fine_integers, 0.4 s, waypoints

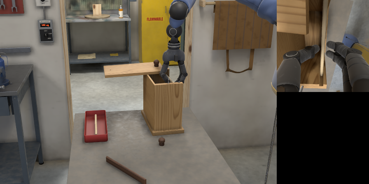R 631 -211 225, -1 0 -100, -97 -25 0, 18, tips 0 -21 177, 15 20 178, -15 20 178. Base. Camera 668 1509 797, 8 -94 -34, -100 -8 -1
63084,-21072,22517,24813,-19242,-90,1847,0,-2106,17701,1517,1975,17806,-1517,2008,17790,0,0,0

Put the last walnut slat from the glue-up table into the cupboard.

63085,-21122,23076,24816,-19244,-87,2223,0,-2334,17696,1517,2183,17807,-1517,2175,17789,1,2,3
